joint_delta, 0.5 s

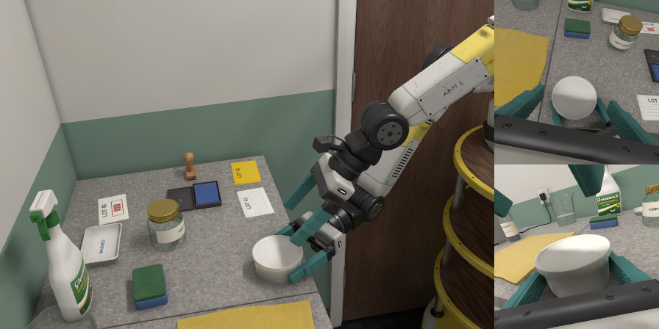R joints -33 72 -18 82 0 -49 9, 855 195 18, 89 42 -17, 42 -91 0, 97. L joints 10 37 8 90 -16 14 -1, 817 200 130, 64 -8 -77, -12 -99 0, 110. Camera 993 947 707, -10 -86 -50, -99 16 -7

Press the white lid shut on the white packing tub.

R500500500501500500500497 L495586491449495466496500
